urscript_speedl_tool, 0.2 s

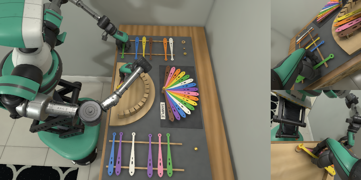R -58 907 627, -3 100 -3, -77 0 64, 10, tips 14 32 125, 24 57 126, 6 57 126, -10 41 61, -21 40 55. L -84 943 901, 1 100 0, -100 1 8, 19, tips 15 -29 125, 24 -62 125, 7 -63 125, -10 -41 66, -21 -39 60. Base. Camera 1768, -1 85 53, 100 1 0

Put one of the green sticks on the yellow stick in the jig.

speedl(in_tool([0.001, 0.001, 0.001, 0.00, 0.00, 0.00]), a=5) # right
rq_move(219) # right
set_thumb([0.000, -0.013, 0.001]) # right
set_index([0.000, 0.010, 0.001]) # right
set_middle([0.000, 0.009, 0.001]) # right
set_ring([0.000, 0.000, 0.000]) # right
set_little([0.000, 0.000, 0.000]) # right
speedl(in_tool([0.000, 0.000, 0.000, 0.00, 0.00, 0.00]), a=5) # left
rq_move(255) # left
set_thumb([0.000, -0.007, 0.000]) # left
set_index([0.000, 0.005, 0.000]) # left
set_middle([0.000, 0.011, 0.003]) # left
set_ring([0.000, 0.000, 0.000]) # left
set_little([0.000, 0.000, 0.000]) # left
set_base([0.000, 0.000, 0.00])
